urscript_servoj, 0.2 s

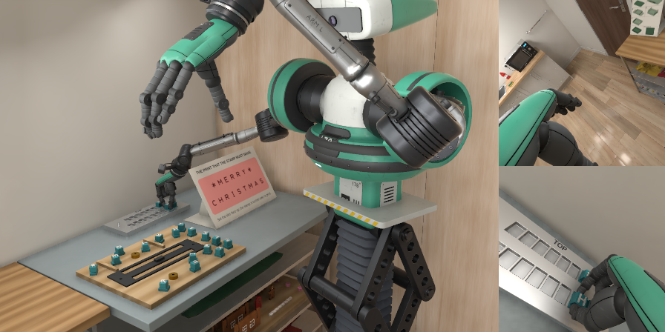R joints -38 54 36 63 48 -40 35, 175 -793 35, -1 3 -100, 36 -93 -4, 7, tips 16 32 124, 15 61 125, 7 45 62, -10 43 56, -22 41 51. L joints 98 38 -50 75 62 -103 26, 562 248 575, 0 0 -100, -100 0 0, 96, tips 15 12 123, 21 -106 124, 4 -106 125, -13 -107 122, -28 -104 102. Torso joints 422. Base. Camera 875 902 728, -51 -81 -29, -84 54 -3
servoj([-0.6673, 0.9426, 0.6357, 1.0971, 0.8325, -0.7066, 0.6158]) # right
rq_move(237) # right
set_thumb([0.016, 0.032, 0.124]) # right
set_index([0.015, 0.061, 0.125]) # right
set_middle([0.007, 0.045, 0.062]) # right
set_ring([-0.010, 0.043, 0.056]) # right
set_little([-0.022, 0.041, 0.051]) # right
servoj([1.7185, 0.6568, -0.8794, 1.3031, 1.0870, -1.7926, 0.4558]) # left
rq_move(0) # left
set_thumb([0.015, 0.012, 0.123]) # left
set_index([0.021, -0.106, 0.124]) # left
set_middle([0.004, -0.106, 0.125]) # left
set_ring([-0.013, -0.107, 0.122]) # left
set_little([-0.028, -0.104, 0.102]) # left
set_torso([0.422])
set_base([0.000, 0.000, 0.0000])

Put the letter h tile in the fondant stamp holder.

rq_move(232) # right
set_thumb([0.016, 0.030, 0.124]) # right
set_index([0.015, 0.062, 0.125]) # right
set_ring([-0.011, 0.042, 0.056]) # right
set_little([-0.021, 0.041, 0.051]) # right
set_base([0.000, 0.000, -0.0004])
